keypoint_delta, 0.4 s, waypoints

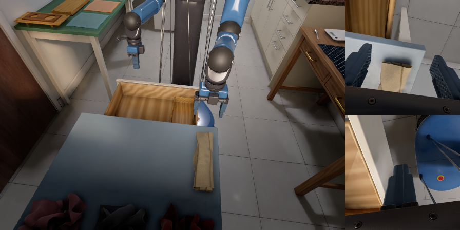R -175 590 835, -2 99 -13, 12 13 98, 0. L 152 534 474, 0 100 -6, 99 0 -12, 88. Base. Camera 727, 2 76 65, 100 -3 0

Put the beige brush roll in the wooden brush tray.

R500501497499499496500500505 L500502497499500501499500501 B552501501
